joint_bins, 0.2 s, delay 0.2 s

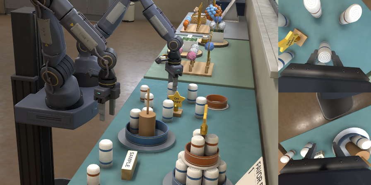R joints 9 3 -1 134 -30 44 29, 289 -280 152, 0 0 -100, 30 95 -1, 55. L joints -7 36 -16 101 -16 43 36, 471 253 95, 0 0 -100, -50 87 0, 46. Torso joints 514. Base. Camera 679 -1606 781, -19 91 -36, 98 21 3

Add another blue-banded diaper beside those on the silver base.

128 128 128 128 128 128 128 127 114 115 130 122 128 151 134 92 128 128 128 128
